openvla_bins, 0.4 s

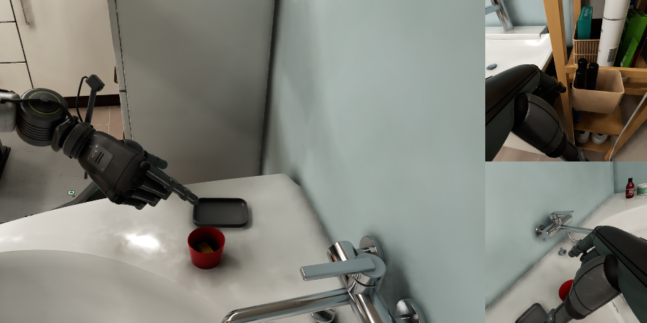R -121 34 787, 66 33 67, 52 44 -73, 81, tips 18 -13 147, 18 121 149, 8 52 88, -12 48 79, -26 47 71. L -355 -961 1839, 32 54 78, 64 48 -60, 114, tips 18 13 147, 25 -124 148, 5 -124 149, -15 -125 145, -33 -123 122. Camera 670, 5 -81 -59

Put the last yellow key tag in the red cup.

done
